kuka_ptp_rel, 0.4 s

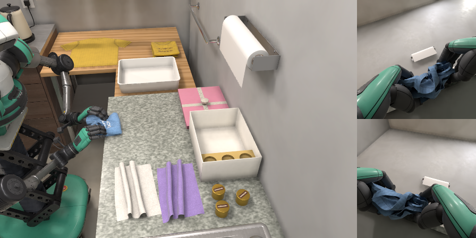R joints 45 50 -96 113 -92 -69 138, 432 -35 12, 82 50 -26, 30 0 95, 5, tips 16 38 123, 22 58 127, 1 57 126, -13 52 122, -28 50 109. L joints 53 46 -108 114 -82 -81 129, 433 41 4, 88 -37 -29, -31 -1 -95, 17, tips 15 -32 124, 21 -63 125, 4 -64 125, -13 -60 123, -28 -60 109. Torso joints 232. Base. Camera 655 -1043 890, 10 76 -64, 99 -13 0

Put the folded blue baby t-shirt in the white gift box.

R: GRIP(0.0)
L: PTP_REL {A1 0.12, A2 0.29, A3 0.13, A4 0.64, A5 0.14, A6 0.15, A7 -0.37}
L: GRIP(0.0)
L: SET_thumb({thumb_x 4.0, thumb_y -36.9, thumb_z -18.8})
L: SET_index({index_x -1.0, index_y 20.4, index_z -8.5})
L: SET_middle({middle_x 0.0, middle_y 10.5, middle_z -4.2})
